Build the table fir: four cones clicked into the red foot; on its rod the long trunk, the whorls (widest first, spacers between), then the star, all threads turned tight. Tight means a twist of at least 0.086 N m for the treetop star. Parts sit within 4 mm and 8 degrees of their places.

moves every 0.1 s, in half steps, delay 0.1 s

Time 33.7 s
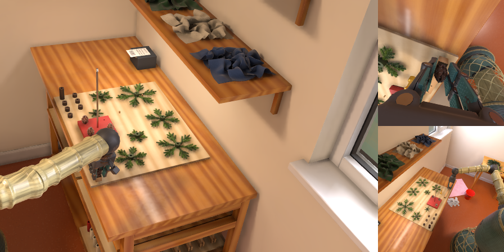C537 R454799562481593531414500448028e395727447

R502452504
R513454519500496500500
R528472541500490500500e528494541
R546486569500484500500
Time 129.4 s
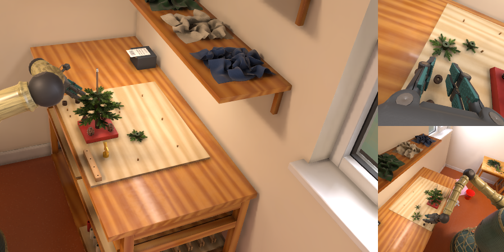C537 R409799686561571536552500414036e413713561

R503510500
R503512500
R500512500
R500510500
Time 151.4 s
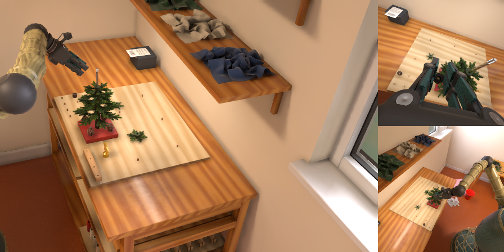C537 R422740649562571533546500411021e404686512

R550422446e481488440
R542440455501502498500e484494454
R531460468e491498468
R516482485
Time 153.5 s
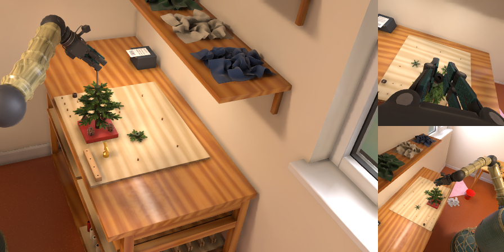C537 R441725636564571531544500410021e402686498

R500536500e510516498
R500556500e516526500
R500572500e517528499
R497568500e516526500
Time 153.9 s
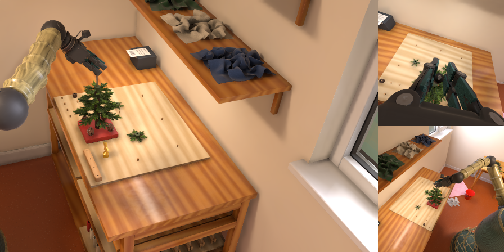C537 R441732636564571531544500410021e404690498

R499554502e513522501
R500536500
hold
hold
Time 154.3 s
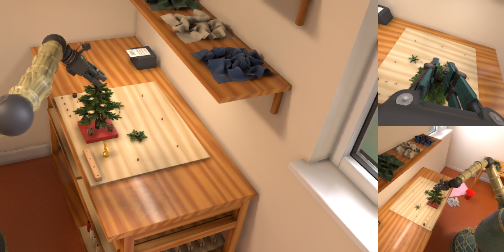C537 R441744636564570531544500410021e407694499

R499500502
hold
R500500500500500500515
hold
hold
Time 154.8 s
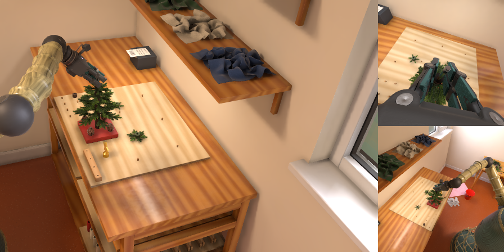C537 R441744636564571531544500410022e407694499

hold
hold
hold
R477474490
R455452479500498500503e480474474
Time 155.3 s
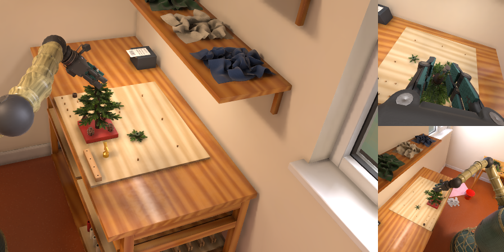C537 R441744636564571531544500410036e407694499

R450450466500494500503e478482459
R463472457499490502500e481498443
R487510436500478503500e486534407
R510540416500468500500e488568375
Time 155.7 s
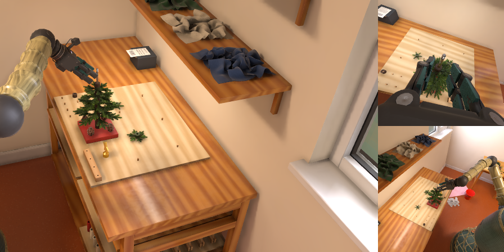C537 R432736629562571533547500412039e402690490

R542558409500468500500e489586376
R570564420502470501500e489590394
R589566445502476501500e494578428
R597568463500482500500e503566460
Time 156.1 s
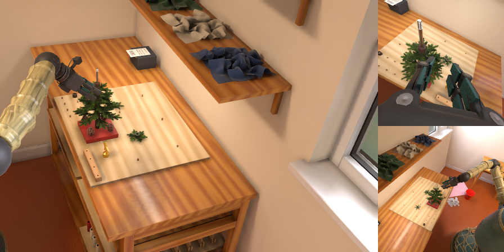C537 R440746612553570547566500425039e400707465

R598574485500484500500e516560490
R597582505500486500500e528558511
R591586527500486500500e536554532
R582588543500486500500e541550550
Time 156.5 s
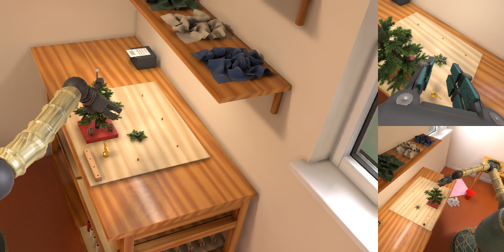C537 R462762608546571553575500434039e403720461

R570586559498486499500e544546562
R563584571500488497500e544544571
R552584580501492498500e545544582
R542582582501494498500e539544580
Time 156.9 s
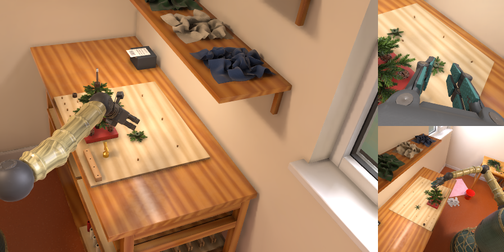C537 R478781619540571558582500443039e412731474

R527572563501496498500e530540566
R514560539500498500500e518532543
R505532518
hold
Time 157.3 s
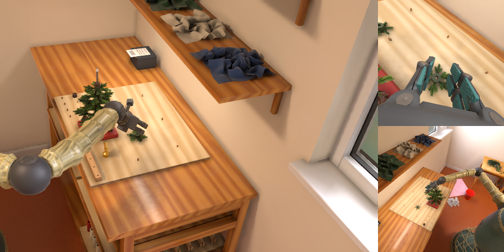C537 R485797632538571559584500446039e418739488

R497498503
hold
hold
hold
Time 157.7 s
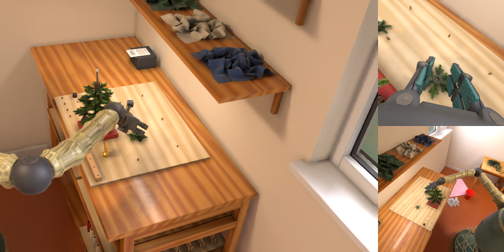C537 R485798633538571559584500446039e419740489

R499502502
R499506502
R499510502
R499510502
R499512502
